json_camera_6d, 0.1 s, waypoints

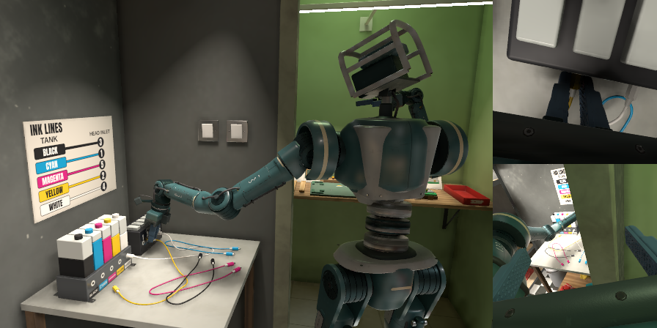R 482 -241 1350, -97 17 -18, -21 -18 96, 110. L -360 283 1296, -27 94 22, 21 -17 96, 13. Base. Camera 570, 1 -98 -18
{"right": {"position": [0.482, -0.241, 1.350], "rotation": [-0.132, -0.968, -0.212, -0.207, -0.182, 0.961], "gripper": 0.110}, "left": {"position": [-0.360, 0.283, 1.296], "rotation": [-0.938, -0.312, 0.153, 0.212, -0.166, 0.963], "gripper": 0.013}, "base": [0.000, 0.000, 0.000]}

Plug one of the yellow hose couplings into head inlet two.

{"right": {"position": [0.478, -0.241, 1.351], "rotation": [-0.135, -0.968, -0.211, -0.208, -0.181, 0.961], "gripper": 0.110}, "left": {"position": [-0.360, 0.283, 1.296], "rotation": [-0.929, -0.338, 0.148, 0.216, -0.172, 0.961], "gripper": 0.000}, "base": [0.000, 0.000, -0.001]}
